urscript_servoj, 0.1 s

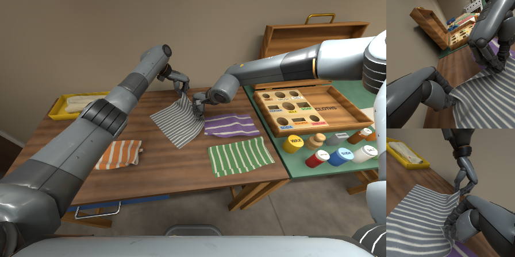R joints 100 49 -115 88 -88 21 -137, 599 -16 926, -6 15 -99, 92 40 1, 0, tips 15 38 123, 24 49 124, 6 50 123, -13 48 121. L joints 68 16 -27 37 74 -72 -47, 726 52 928, -8 -8 -99, -41 91 -4, 0, tips 14 -39 124, 24 -50 125, 6 -49 126, -13 -47 121. Torso joints 667. Base. Head 0 52. Camera 125 0 1415, 62 0 -79, 0 -100 0
servoj([1.7444, 0.8551, -2.0029, 1.5280, -1.5322, 0.3709, -2.3936]) # right
rq_move(255) # right
set_thumb([0.015, 0.038, 0.123]) # right
set_index([0.024, 0.049, 0.124]) # right
set_middle([0.006, 0.050, 0.123]) # right
set_ring([-0.013, 0.048, 0.121]) # right
servoj([1.1833, 0.2712, -0.4795, 0.6513, 1.2921, -1.2611, -0.8145]) # left
rq_move(255) # left
set_thumb([0.014, -0.039, 0.124]) # left
set_index([0.024, -0.050, 0.125]) # left
set_middle([0.006, -0.049, 0.126]) # left
set_ring([-0.013, -0.047, 0.121]) # left
set_torso([0.667])
set_base([0.000, 0.000, 0.0000])
set_head([0.0021, 0.9074])

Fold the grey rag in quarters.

servoj([1.7304, 0.8518, -2.0029, 1.5178, -1.5311, 0.3655, -2.4090]) # right
set_thumb([0.020, 0.064, 0.111]) # right
set_index([0.023, 0.033, 0.116]) # right
set_middle([0.006, 0.044, 0.120]) # right
set_ring([-0.013, 0.047, 0.121]) # right
servoj([1.1818, 0.2659, -0.4816, 0.6433, 1.2884, -1.2500, -0.8117]) # left
set_thumb([0.021, -0.069, 0.110]) # left
set_index([0.022, -0.032, 0.116]) # left
set_middle([0.006, -0.039, 0.120]) # left
set_ring([-0.013, -0.048, 0.121]) # left
set_base([0.000, 0.000, 0.0002])
set_head([0.0044, 0.9065])
